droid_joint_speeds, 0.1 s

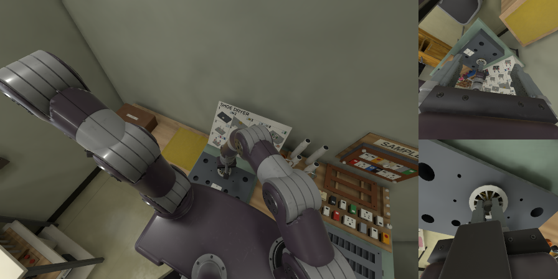R joints -46 66 23 73 0 17 14, 354 114 90, 1 0 -100, 53 -85 0, 16. L joints 85 18 22 114 22 50 -158, 144 436 353, 25 -37 -90, 82 57 -1, 94. Torso joints 886. Base. Camera 2 34 967, 47 24 -85, 45 -89 0

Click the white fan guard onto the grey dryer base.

[0.02, 0.10, -0.02, -0.09, 0.00, 0.01, -0.03, 0.99, 0.00, 0.00, 0.00, 0.00, 0.00, 0.00, 0.00, 0.00, 0.000, 0.000, 0.000, 0.00]
